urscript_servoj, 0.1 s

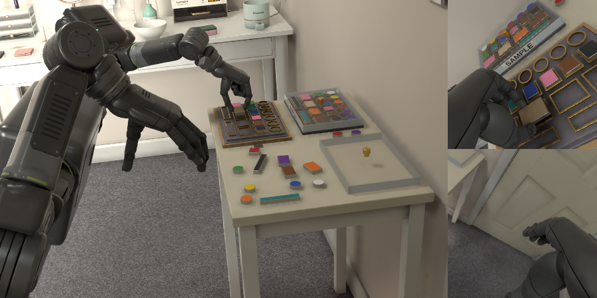R joints 164 76 -78 119 -72 111 -133, 368 -328 263, 0 0 -100, 100 0 0, 96, tips 15 -12 123, 21 106 124, 4 106 125, -13 107 122, -28 104 102. L joints 125 90 -89 119 76 -72 35, 506 419 45, 2 0 -100, -100 -8 -2, 14, tips 15 -26 124, 15 -65 125, 7 -45 62, -10 -43 56, -22 -42 51. Torso joints 73. Base. Camera 478 -1168 684, -1 90 -44, 100 -2 -8
servoj([2.8604, 1.3185, -1.3670, 2.0757, -1.2650, 1.9432, -2.3176]) # right
rq_move(0) # right
set_thumb([0.015, -0.012, 0.123]) # right
set_index([0.021, 0.106, 0.124]) # right
set_middle([0.004, 0.106, 0.125]) # right
set_ring([-0.013, 0.107, 0.122]) # right
set_little([-0.028, 0.104, 0.102]) # right
servoj([2.1901, 1.5744, -1.5557, 2.0693, 1.3271, -1.2489, 0.6047]) # left
rq_move(219) # left
set_thumb([0.015, -0.026, 0.124]) # left
set_index([0.015, -0.065, 0.125]) # left
set_middle([0.007, -0.045, 0.062]) # left
set_ring([-0.010, -0.043, 0.056]) # left
set_little([-0.022, -0.042, 0.051]) # left
set_torso([0.073])
set_base([0.000, 0.000, 0.0000])

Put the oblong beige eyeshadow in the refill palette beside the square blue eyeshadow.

servoj([2.1839, 1.5823, -1.5594, 2.0718, 1.3303, -1.2360, 0.6048]) # left
rq_move(255) # left
set_thumb([0.016, -0.034, 0.123]) # left
set_index([0.016, -0.057, 0.123]) # left
